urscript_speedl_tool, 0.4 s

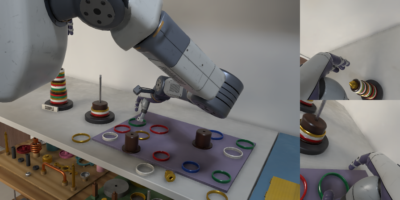R -2 425 1059, -16 97 20, -37 -24 89, 88, tips 49 10 105, 21 95 125, 5 132 118, -15 127 113, -33 113 96. L -327 130 1126, 0 100 0, -14 0 -99, 96, tips 15 12 123, 21 -106 124, 4 -106 125, -13 -107 122, -28 -104 102. Base. Camera 468, 2 32 95, 100 -7 0

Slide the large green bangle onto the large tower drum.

speedl(in_tool([-0.003, -0.001, 0.000, 0.00, 0.00, 0.00]), a=5) # right
rq_move(22) # right
set_thumb([0.000, 0.000, 0.000]) # right
set_index([0.000, 0.000, 0.000]) # right
set_middle([0.000, 0.000, 0.000]) # right
set_ring([0.000, 0.000, 0.000]) # right
set_little([0.000, 0.000, 0.000]) # right
speedl(in_tool([0.000, 0.000, 0.000, 0.00, 0.00, 0.00]), a=5) # left
rq_move(0) # left
set_thumb([0.000, 0.000, 0.000]) # left
set_index([0.000, 0.000, 0.000]) # left
set_middle([0.000, 0.000, 0.000]) # left
set_ring([0.000, 0.000, 0.000]) # left
set_little([0.000, 0.000, 0.000]) # left
set_base([0.000, 0.000, 0.000])
